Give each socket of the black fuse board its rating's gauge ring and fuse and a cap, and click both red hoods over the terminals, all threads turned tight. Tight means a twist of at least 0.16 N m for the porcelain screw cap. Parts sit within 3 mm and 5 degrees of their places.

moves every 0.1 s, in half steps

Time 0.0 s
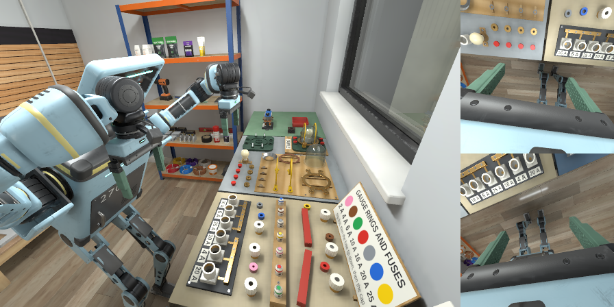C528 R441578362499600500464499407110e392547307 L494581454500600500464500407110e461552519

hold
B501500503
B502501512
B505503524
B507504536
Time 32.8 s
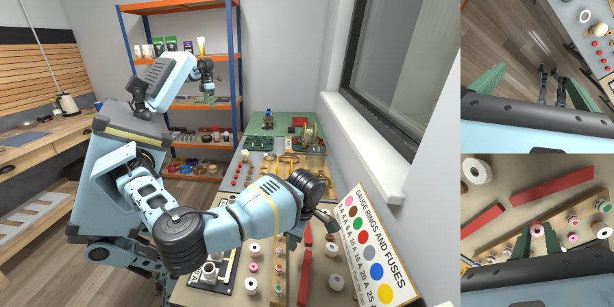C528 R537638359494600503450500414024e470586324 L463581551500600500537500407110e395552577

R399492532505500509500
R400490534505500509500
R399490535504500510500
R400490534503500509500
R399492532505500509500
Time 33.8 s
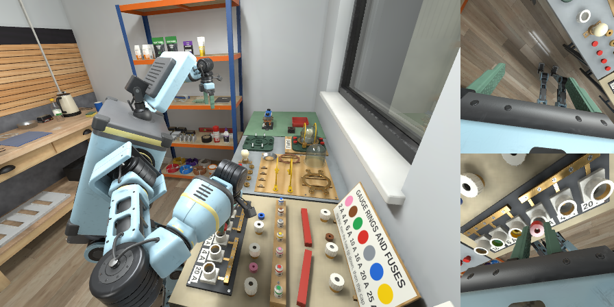C528 R483635377482598510450499413024e447595311 L463581551500600500537500407110e395552577

R473528509501500504500
R491520503
hold
hold
hold
R500504500
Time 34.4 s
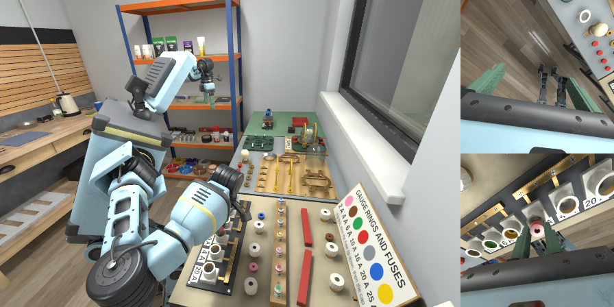C528 R481639377481598510450499414024e445596311 L463581551500600500537500407110e395552577

R501510501
R501512501
R501510499
R504506496
R507502496
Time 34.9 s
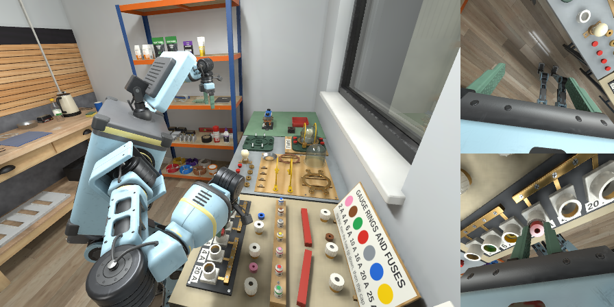C528 R482641377481598510450499414024e445596311 L463581551500600500537500407110e395552577

R504504499495500491500
R500506500489500480500
R499508501485500473500
R499508501487500474500
R499506501492500486500
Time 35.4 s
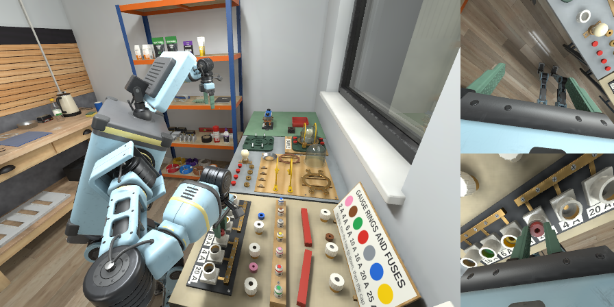C528 R482643377497600501450499413024e444596310 L463581551500600500537500407110e395552577

hold
hold
R500500500500500500500
R500500500500500500510
R500500500500500500508
hold
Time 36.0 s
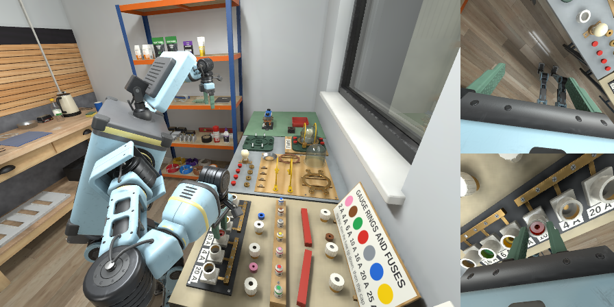C528 R482643377499600500450499414032e444596310 L463581551500600500537500407110e395552577

hold
hold
hold
R503486500500500500506
R513472499
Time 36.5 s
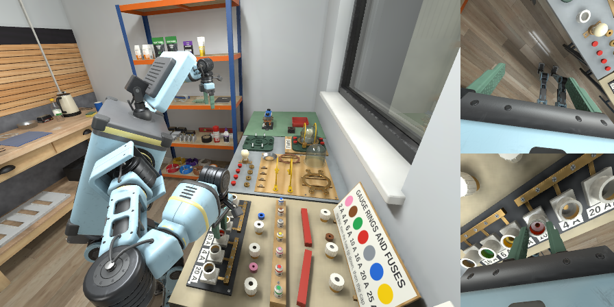C528 R482642377499600500450499414037e444596310 L463581551500600500537500407110e395552577

R541468500
R572474501
R596486503
R606496502
R609500502
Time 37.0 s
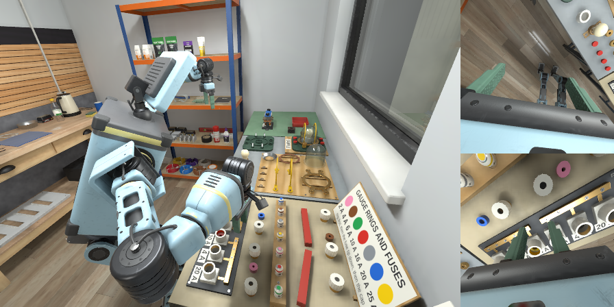C528 R499637377499600500450499414038e457590315 L463581551500600500537500407110e395552577

R609502502
R609504499
R609504499e558474544 Le500502500
R610502500
R610500500
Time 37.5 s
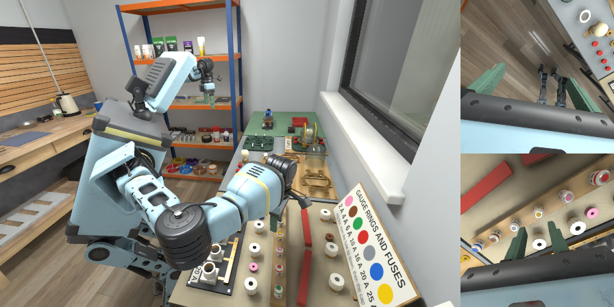C528 R531637378499600500450499414038e473584327 L463581551500600500537500407110e395552577

R610504500
R610504500
R605502500
R602504500
R588510500
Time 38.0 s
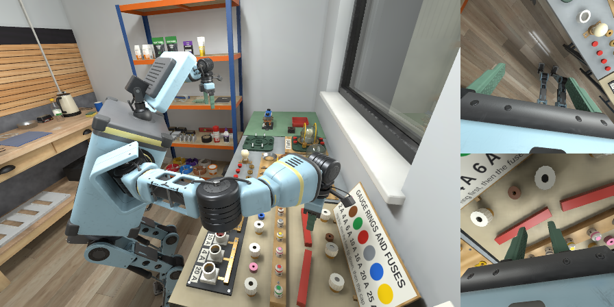C528 R560638378499600500450499414038e489582347 L463581551500600500537500407110e395552577

R574516499
R565520499
R547526500
R524530499
R511522498
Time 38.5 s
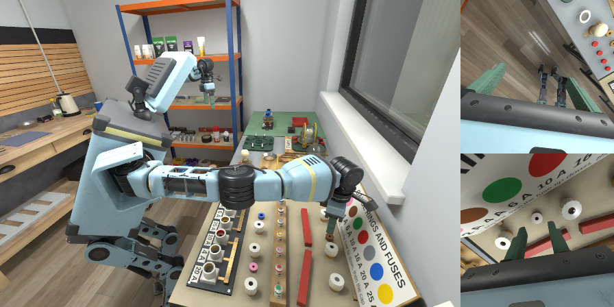C528 R574644378499600500450499414038e498586365 L463581551500600500537500407110e395552577

hold
hold
hold
R499516499
R500530497
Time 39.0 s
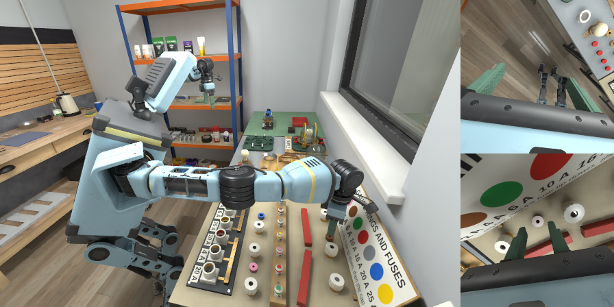C528 R574645378499600500450500414038e498587365 L463581551500600500537500407110e395552577

R500536497
R501532499
R500526500
R500520500
hold
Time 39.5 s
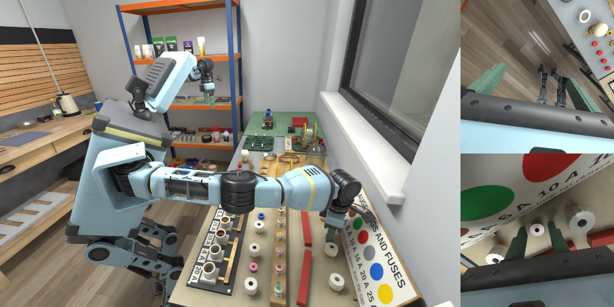C528 R574654378499600500450500414038e499591366 L463581551500600500537500407110e395552577

hold
hold
R500500500500500500462
hold
hold
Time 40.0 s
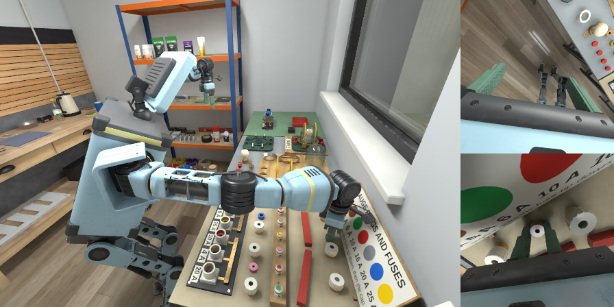C528 R574654378499600500450500414024e499591366 L463581551500600500537500407110e395552577

hold
hold
hold
R499486501
R496468501
R477448497501500501500e484462460
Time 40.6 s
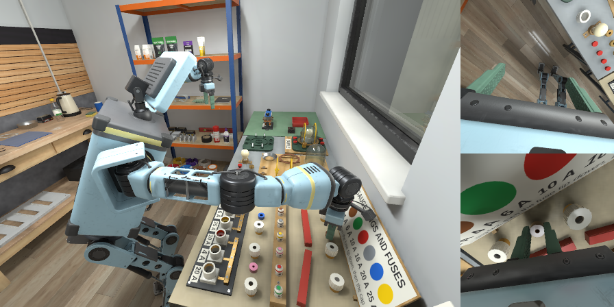C528 R574649378499600500450500414024e498590365 L463581551500600500537500407110e395552577

R456438492
R431452488503500506500
R414470485504500507500
R403482484504500507500
R397486484504500507500
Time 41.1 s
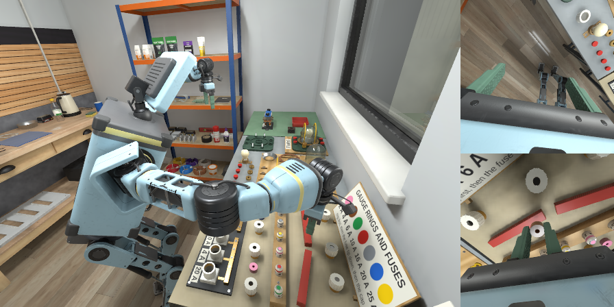C528 R552639374495600502450500413024e487582342 L463581551500600500537500407110e395552577

R393490483504500507500
R393490483504500507500
R393490483504500507500
R394490481503500509500
R394490481504500510500
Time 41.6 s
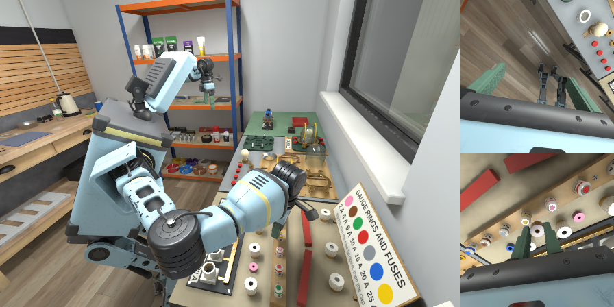C528 R524637370490599505450499413024e469586323 L463581551500600500537500407110e395552577

R393490483505500509500
R393490483504500507500
R394488481504500507500
R396488483503500509500e424532470
R396490483503500509500e422538472
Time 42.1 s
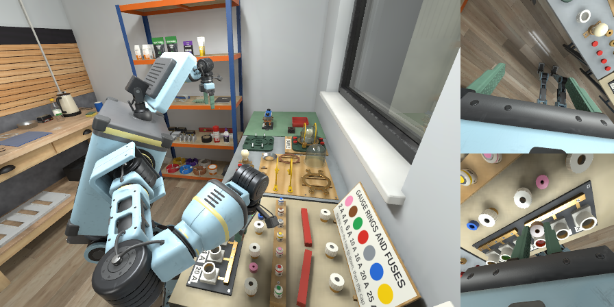C528 R496634365484598508450499413024e448594312 L463581551500600500537500407110e395552577

R400500484504500507500e420538476
R408512485504500507500e423522482
R434524488
R466526493
R490518498
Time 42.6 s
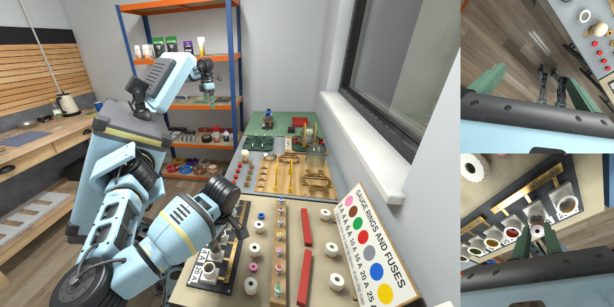C528 R478637362481598510450500413024e431600308 L463581551500600500537500407110e395552577

R499508499
hold
hold
R501506499
R503512500
R503512500
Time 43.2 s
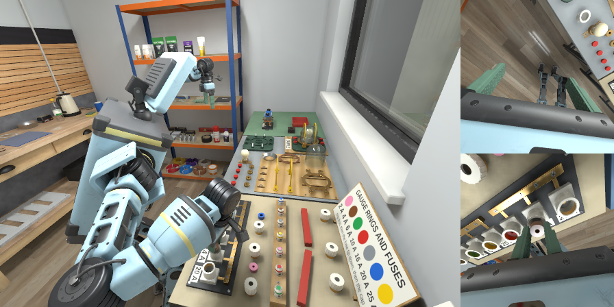C528 R478640362481598510450499413024e430600307 L463581551500600500537500407110e395552577

R501508499
R503504497
R506502497
R504504499495500491500
R500506500488500481500
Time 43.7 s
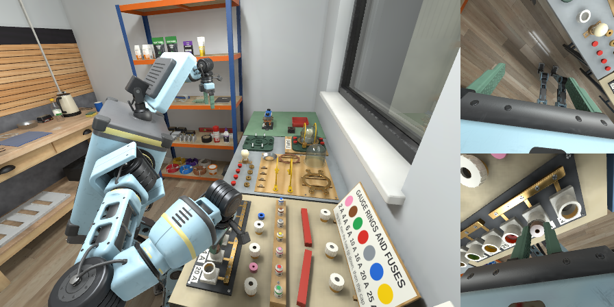C528 R479641362482598509450499413024e430599307 L463581551500600500537500407110e395552577

R500510500484500474500
R499510501485500476500
R500506500491500484500
R500502500
hold
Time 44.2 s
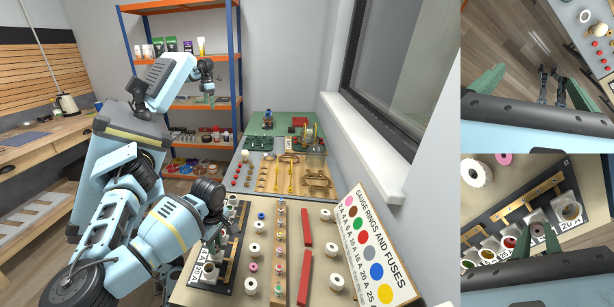C528 R479643362499600499450499413024e426600307 L463581551500600500537500407110e395552577

hold
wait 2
R499502499
hold
Re497510500
hold
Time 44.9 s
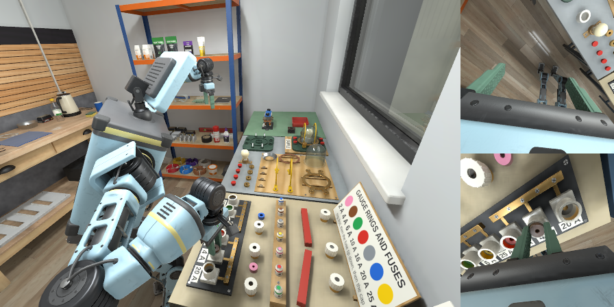C528 R479643362499600499450499413024e426601307 L463581551500600500537500407110e395552577

hold
R499500499500500500510
R501500499500500500508
R500500500
R500500500
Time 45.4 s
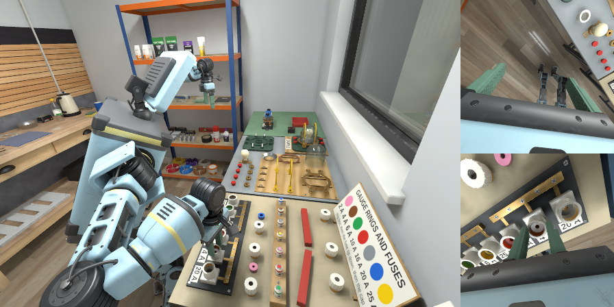C528 R479643362499600499450499413032e426601307 L463581551500600500537500407110e395552577

hold
hold
R501488501500500500506
R505476506
R522470523
R540472542
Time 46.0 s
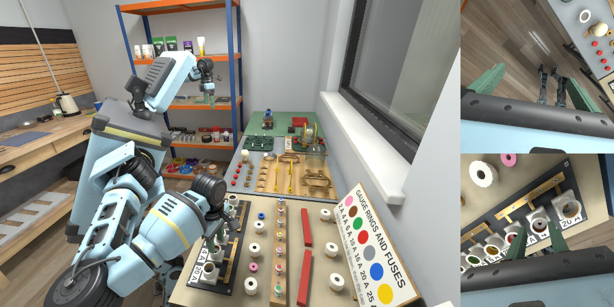C528 R481639364499600499450499414038e430599308 L463581551500600500537500407110e395552577

R556484560
R565496568
R567502571
R567502571
R567502571
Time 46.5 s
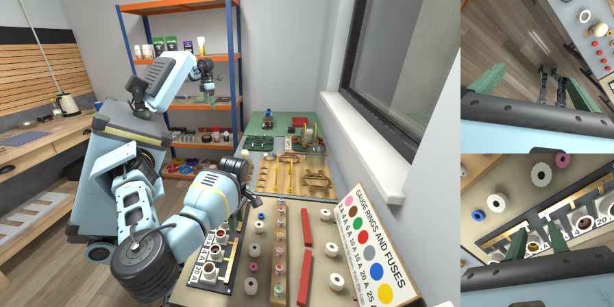C528 R497637381499600499450498414038e458589316 L463581551500600500537500407110e395552577

R567502571501500499500
R566504570
R567506568e572476562 Le501500499
R562516563e562480560
R552526555e551490554
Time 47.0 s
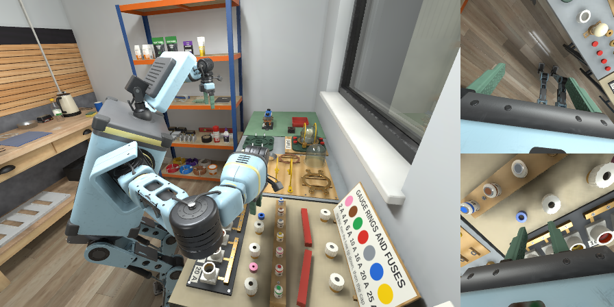C528 R515639400499600499450499414038e479583332 L463581551500600500537500407110e395552577

R532532533
R514526515
R503516503
hold
hold
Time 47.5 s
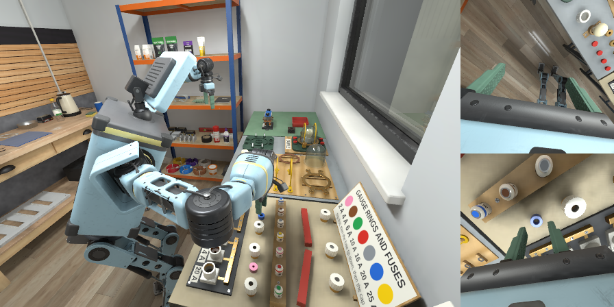C528 R519645405499600499450499414038e483584337 L463581551500600500537500407110e395552577

hold
R501514499
R503530500
R501536501
R500532500
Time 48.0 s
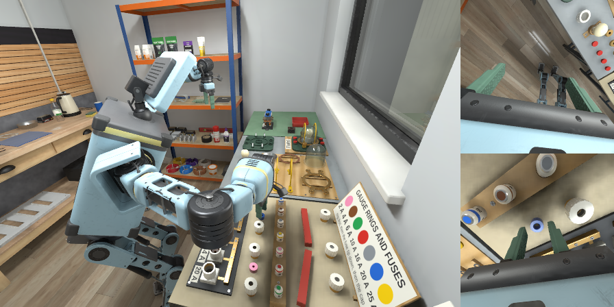C528 R520650405499600499450499414038e483586337 L463581551500600500537500407110e395552577

R500526500
R500518500
R500510500
hold
hold
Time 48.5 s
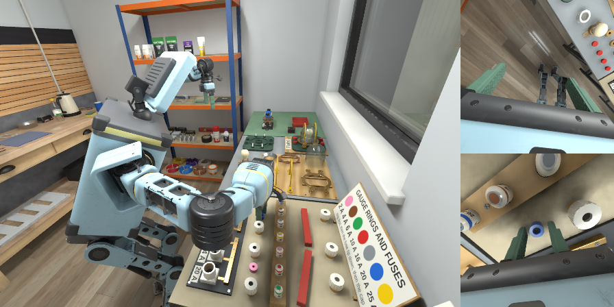C528 R519654405499600499450499414038e484587338 L463581551500600500537500407110e395552577

R500500500500500500462
hold
hold
hold
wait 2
R499484499
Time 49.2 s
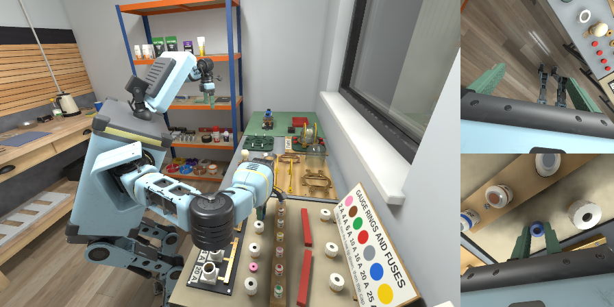C528 R519654405499600499450499414024e484587338 L463581551500600500537500407110e395552577

R496468496
R482450478501500501500
R466444458503500503500
R452452438503500506500
R441468423503500509500
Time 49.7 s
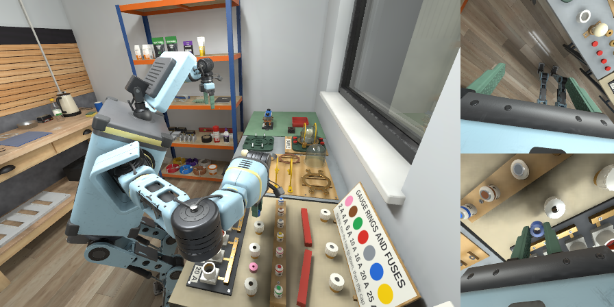C528 R513642396497600501450500414024e475586329 L463581551500600500537500407110e395552577

R436478417504500510500
R435482416504500510500
R435482416504500510500
R436482417505500509500
R436484417505500509500e405534460 Le500500500
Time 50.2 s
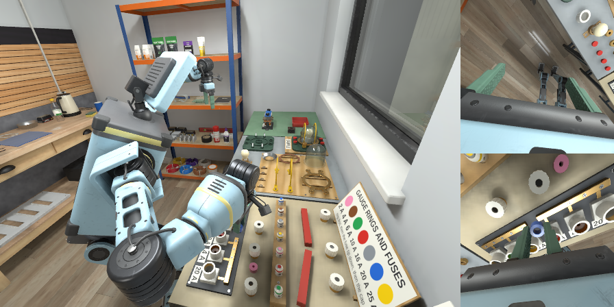C528 R496637374490599506450500414024e451592313 L463581551500600500537500407110e395552577

R435484416503500509500e405540469
R436484417504500510500e406532476
R437486419504500510500e406510482
R441500426503500509500e407492486
R451516436501500507500e417480493 Le500500500
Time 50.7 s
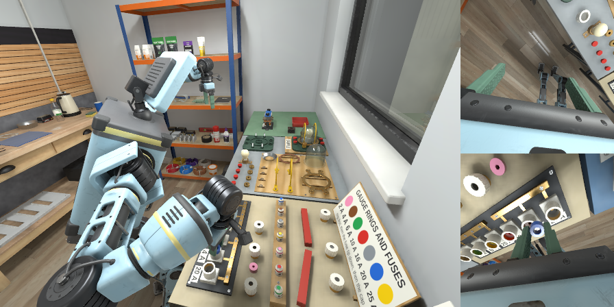C528 R480633354483598510450500414024e425597307 L463581551500600500537500407110e395552577

R469526458e442478497
R486528480500500503500e472476499
R497520494e492482500
hold
hold
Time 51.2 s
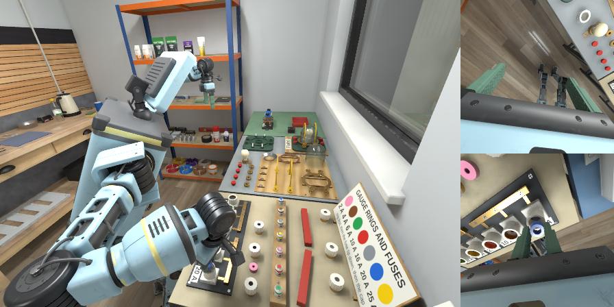C528 R475639347480597511450499414024e417592306 L463581551500600500537500407110e395552577

hold
R500506503
R501512504
R501512501
R503508500
R504504499
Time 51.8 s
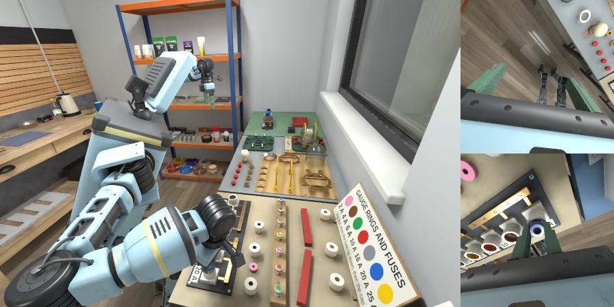C528 R475641347480597511450499414024e417592306 L463581551500600500537500407110e395552577

R506504497499500499500
R503504497495500491500
R501508499489500480500
R500512500487500474500
R500514500485500476500
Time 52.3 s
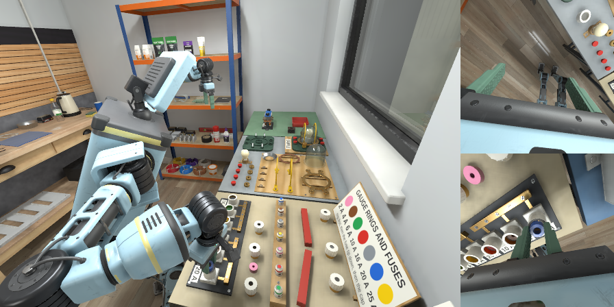C528 R475641347489599506450500414024e413592306 L463581552500600500537500407110e395552577

R500514500489500486500
hold
hold
hold
R500506500
R500498500
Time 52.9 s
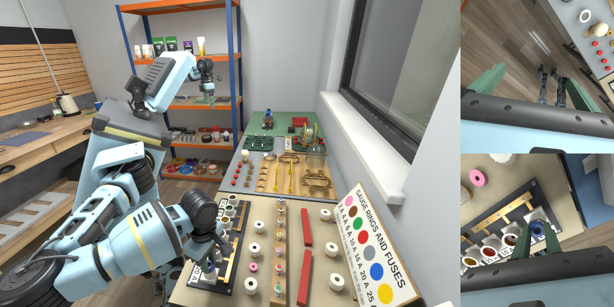C528 R475642347499600500450499414024e410592307 L463581551500600500537500407110e395552577

R500490500505500511500e514502498
R500484500514500520500e530502499
R499486501516500526500e534500498
R497494500515500524500
R499498501508500514500
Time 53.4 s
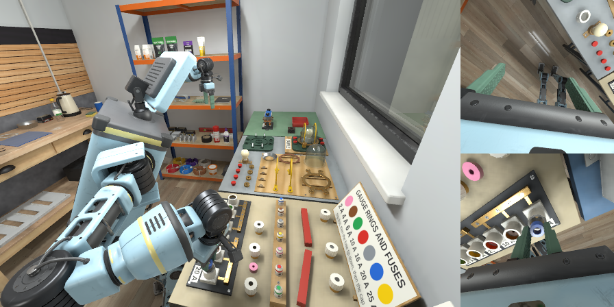C528 R475639347482598510450500414024e416592306 L463581551501600500537500407110e395552576

R499500501503500506500
hold
hold
R500506500
R499512499
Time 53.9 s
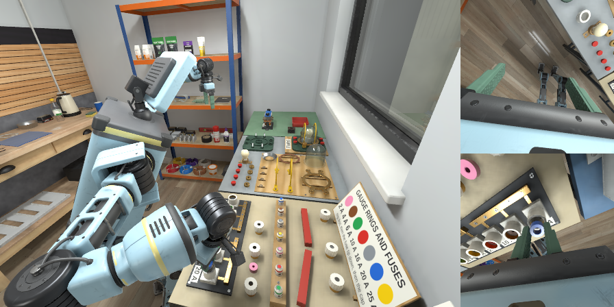C528 R475640347479597511450499414024e417592306 L463581551500600500537500407110e395552577

R499512499
R501508499
R504504499
R506504497
R504504499495500491500
